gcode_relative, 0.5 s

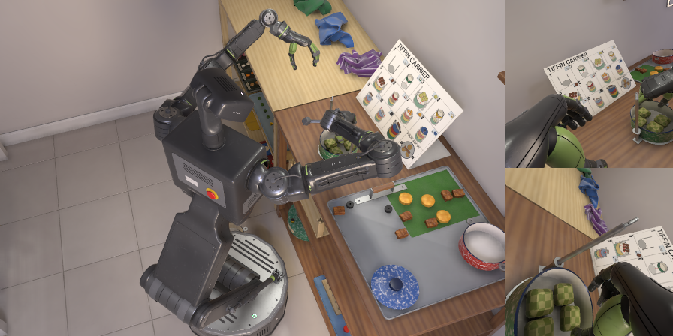R 509 -204 919, 17 -23 -96, 94 33 9, 38, tips 15 10 125, 15 83 125, 6 43 74, -10 40 66, -21 39 59. L 606 39 1068, -23 -39 -89, -60 78 -19, 60, tips 15 -9 125, 21 -85 125, 4 -84 125, -12 -85 122, -27 -87 109. Base. Camera -630 -669 2286, 47 38 -80, 59 -81 -4

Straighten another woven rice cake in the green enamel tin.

T1 G91 G1 X8.9 Y-18.8 Z-3.8 A-12.4 B-4.0 C3.0 S38.4
